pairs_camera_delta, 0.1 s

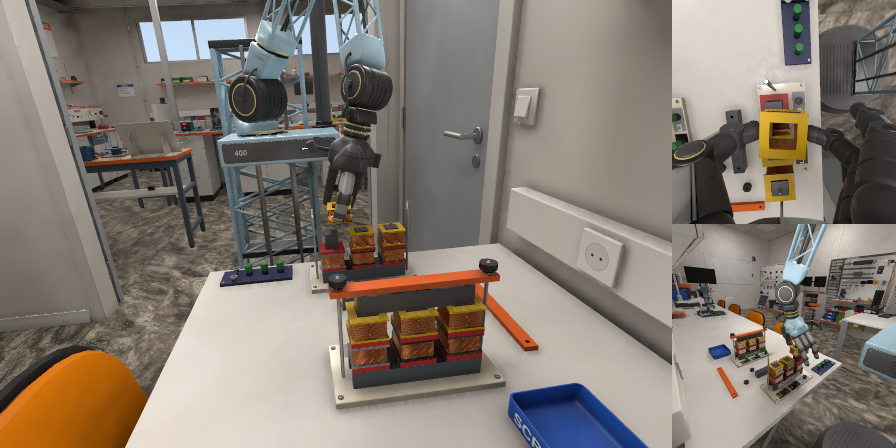R 6 -29 830, -21 92 34, 1 -35 94, 50, tips 0 -39 165, 30 94 176, 0 35 165, -30 95 176. Camera 430, -6 -94 -34

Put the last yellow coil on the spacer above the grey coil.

position x=-16 y=+10 z=-12 rotation rx=-0.6 ry=-6.7 rz=-2.0 grip=-15 thumb thumb_x=+0 thumb_y=+10 thumb_z=-3 index index_x=+0 index_y=+0 index_z=+0 middle middle_x=+0 middle_y=-14 middle_z=-5 ring ring_x=+0 ring_y=+1 ring_z=+0
